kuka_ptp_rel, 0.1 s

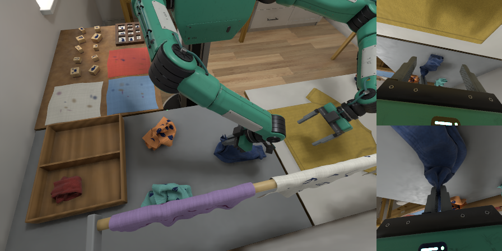R joints 89 0 -121 71 -74 95 -170, 550 -36 68, -30 -49 -82, 84 -54 1, 7. L joints 77 59 -93 90 -62 60 -71, 607 285 119, 0 -59 -81, 100 1 -1, 93. Torso joints 652. Base. Camera 826 -283 719, -50 15 -85, 24 97 3

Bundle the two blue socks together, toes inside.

R: PTP_REL {A1 -3.08, A2 0.34, A3 4.62, A4 -1.41, A5 -4.56, A6 4.23, A7 -0.44}
R: GRIP(5.1)
L: PTP_REL {A1 0.03, A2 0.04, A3 0.00, A4 0.07, A5 -0.01, A6 0.00, A7 0.04}
